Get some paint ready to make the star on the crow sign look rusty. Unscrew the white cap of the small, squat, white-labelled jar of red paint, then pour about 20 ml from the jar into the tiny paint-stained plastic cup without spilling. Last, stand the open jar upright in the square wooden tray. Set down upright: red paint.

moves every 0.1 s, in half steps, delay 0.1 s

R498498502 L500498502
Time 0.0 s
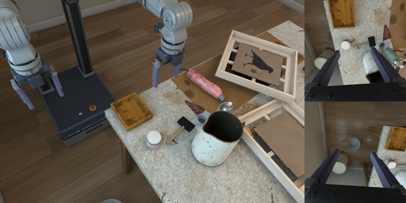C554 R428644350500600500581500558080e414581372 L521644378500600500581500558080e506581399

R504498501500504498500 L511498504499502494500
R514498499499510494500 L528496507497504486500
R533496500498518490500 L558492515496512470500
R549496501497530484500 L592482521495520452500
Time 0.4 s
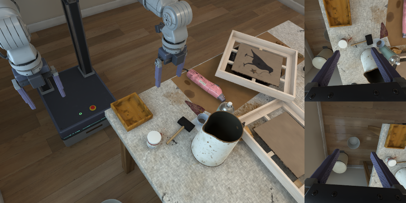C554 R431644350504600499585497553080e415581372 L527644380510599499583492555080e506581401

R561494500496538480500 L611466525496526440500
R565492500498540478500 L613450525500530435500
R567490499501540475500 L607436524503532432500
R565488500503540475500 L596424520506534434500
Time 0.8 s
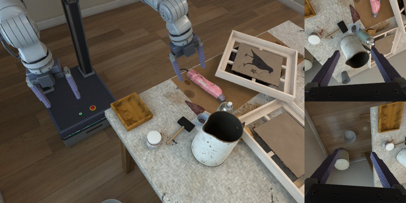C554 R444643350518598496595484527080e419581373 L550635385550586492581456538080e503581410

R564486502503540475500 L585414516510536435500
R564486504506540477500 L572406513512538435500
R560484503508540476500 L553400508516540436500
R560482503510540476500 L537398503518540437500
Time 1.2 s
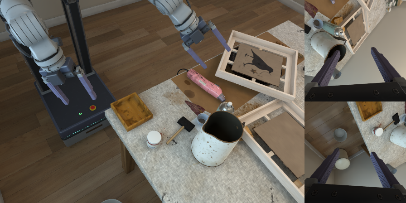C554 R457640351532594492595468498080e422581375 L565618388579558481561422512080e500581419

R558480503510538476500 L522400496521540441500
R558480503512538475500 L511402492525540440500
R554478504514536475500 L496406489527540442500
R554476504515536475500 L483412485528540444500
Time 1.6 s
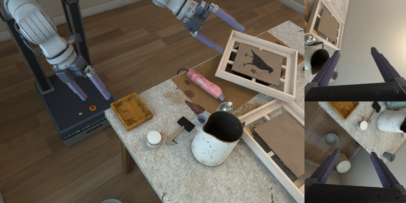C554 R469637351545589490584454470080e425581377 L567599386589529465524404484080e496581428

R552476506515536475500 L470420483530540445500
R552474506517536474500 L460430481532540445500
R550474507518534476500 L449440479534540446500
R550474505520534476500 L439452479537540448500
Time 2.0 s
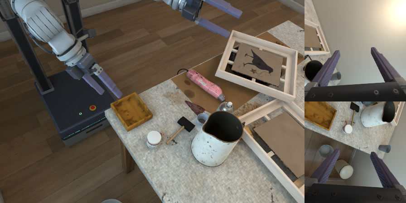C554 R480632352557581488564447445080e429581379 L560586382583507444481410461080e492581436

R548472505522534475500 L433466480539538450500
R546470505521532473500 L427480481540538452500
R544470506523532473500 L422492485542540451500
R544470506524532475500 L419506491542540453500
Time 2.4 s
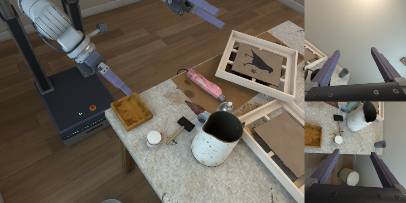C554 R490627353567573485539449424080e431581381 L545582378565500424441438449080e488581444

R544468506526532475500 L416524496545538457500
R542466506528530474500 L415534502547538458500
R540466505528530474500 L416544510547538460500
R538466505530530476500 L418556520549538460500
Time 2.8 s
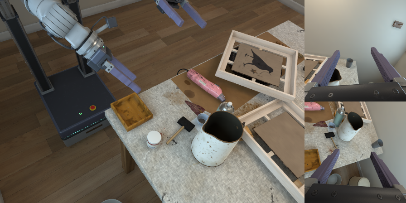C554 R499621354576563483512461409080e435581384 L528588378544511411414476454080e484581452

R538466505532528474500 L422568529552538462500
R535466503532528474500 L426576541552538465500
R535468503532528474500 L430582550551538468500
R534466506532526476500 L434582560551536470500
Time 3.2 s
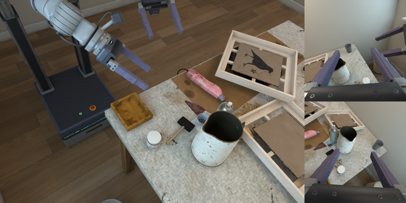C554 R507615355582553480487483402080e438581386 L513603385526535410403513477080e479581460

R525472505526520479500 L450570557544528477500
R515478503517514484500 L466552545531520484500
R508486500511508492500 L483528526519512492500
L494512509
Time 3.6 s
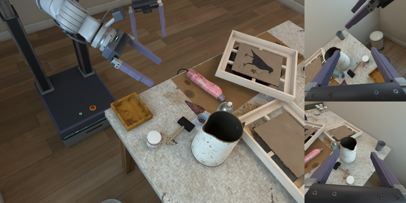C554 R511611356585547478475500403080e439581387 L505614394518553417404528497080e476581464

hold
hold
hold
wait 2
L498496500
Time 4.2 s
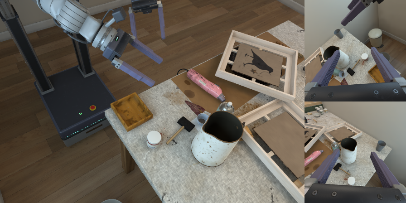C554 R511611356586547478475500403080e439581387 L505615394517553417404528498080e477581464

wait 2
L498498500
R498500500 L498500500
R498504500500500500500e500506500 L498506500e498506500
R498512500e500516500 L498514500e500516500
R500522500e500526500 L498522500e500526500
R500530500e500532500 L500530500e500532500
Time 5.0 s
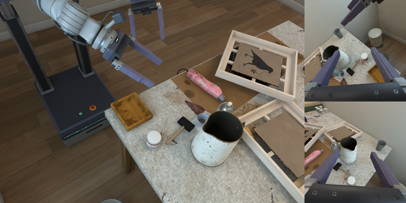C554 R511614356586547478475500403080e439584387 L505618394517554417404528498080e476584464

R500538500e500540500 L500538500e500540500
R498544500e500544500 L500544500e500544500
R498550500e502546500 L498550500e500546498
R498556500e504546499 L498556500e501546496
